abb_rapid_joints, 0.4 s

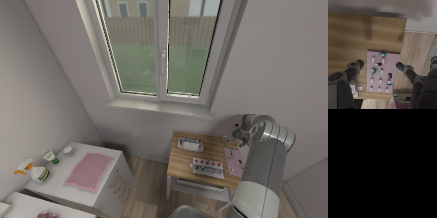R joints 16 59 2 66 -20 65 48, 732 -180 89, -1 -1 -100, 19 -98 1, 89, tips 0 -64 176, 30 125 157, 0 49 178, -30 122 159. Torso joints 768. Base. Camera 21 187 890, 74 28 -62, 35 -94 0
MoveAbsJ [15.5,59.2,1.6,65.6,-20.2,65.2,48.1], vmax, fine, tool0;
g_MoveTo 89.0;
Set_thumb [0.0,-63.5,176.1];
Set_index [30.3,124.6,156.9];
Set_middle [0.0,48.7,177.6];
Set_ring [-30.3,122.1,159.3];
Set_torso [768.4];
Set_base [0.0,0.0,0.0];

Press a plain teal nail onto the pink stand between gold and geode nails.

MoveAbsJ [15.7,64.3,1.5,63.8,-18.9,60.3,50.3], vmax, fine, tool0;
g_MoveTo 57.9;
Set_thumb [0.0,-49.6,176.1];
Set_middle [0.0,29.0,160.0];
Set_ring [-30.3,125.5,156.1];
